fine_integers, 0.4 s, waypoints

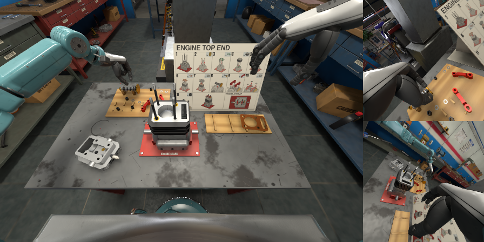R 432 -215 329, 0 1 -100, 50 87 1, 72, tips 15 3 125, 21 90 126, 4 90 126. L 653 245 148, -5 -15 -99, -96 27 1, 11, tips 16 -28 125, 15 -65 126, 7 -43 74. Base. Head 0 55. Camera 181 0 494, 57 0 -82, 0 -100 0
43158,-21531,32860,8100,30342,86,7170,1514,344,12451,2085,8990,12563,445,9038,12585,65331,24545,14799,18124,-24015,1330,1108,1561,-2828,12470,1485,-6532,12603,659,-4341,7391,0,0,0,14,9589

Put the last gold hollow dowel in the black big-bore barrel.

43160,-21540,32845,8098,30343,81,7153,1523,296,12457,2081,9007,12562,451,9071,12584,71849,32788,8924,23125,-19662,1800,1139,1574,-2780,12472,1475,-6513,12597,654,-4347,7409,-2,-2,0,-7,9600
